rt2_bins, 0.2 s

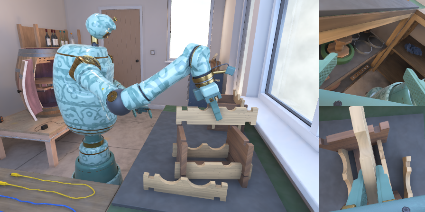R 568 -532 260, 41 -3 -91, -8 -100 -1, 14. L 315 202 -10, 21 -91 -36, -93 -30 20, 110. Base. Camera 321 -1137 487, 8 95 -30, 100 -8 1

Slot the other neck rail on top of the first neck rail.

0 128 113 111 128 128 128 255 128 128 128 128 128 128 0 128 128 128
